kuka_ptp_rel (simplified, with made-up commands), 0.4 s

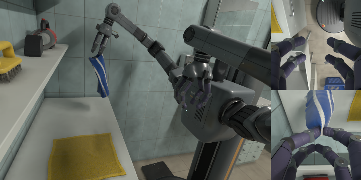R joints -18 118 45 75 -70 99 95, 599 -462 1300, 35 0 -94, 0 100 0, 0, tips 22 3 173, 22 22 174, -22 4 177, -22 -8 177. L joints 139 54 -90 128 -44 102 -105, 260 90 1188, 4 0 -100, -100 8 -4, 46, tips 22 32 176, 22 -32 176, -22 -32 176, -22 33 176. Torso joints 555. Camera 690 588 1445, -32 -88 -35, -95 30 11

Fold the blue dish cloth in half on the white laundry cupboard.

L: GRIP(46.1)
